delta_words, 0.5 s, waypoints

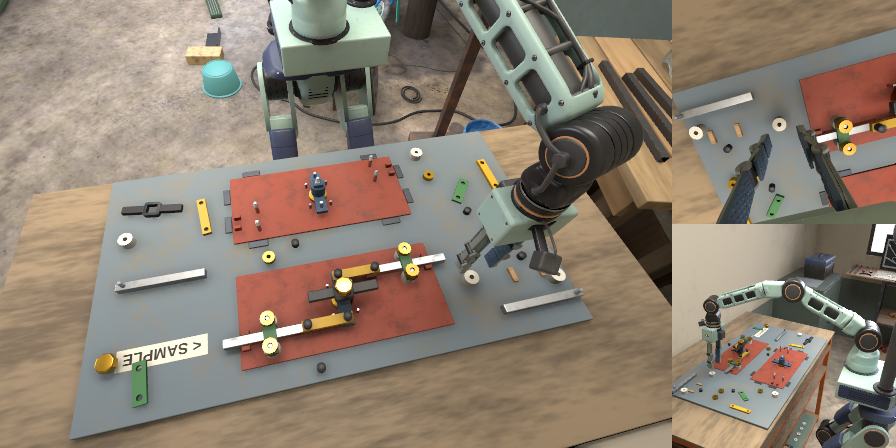R 265 524 251, -1 100 1, -98 0 -21, 46. Base. Camera 615, 2 85 52, 100 -2 0

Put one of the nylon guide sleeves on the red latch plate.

R right 9 down 13 near 7 tipnear 1 B501500500
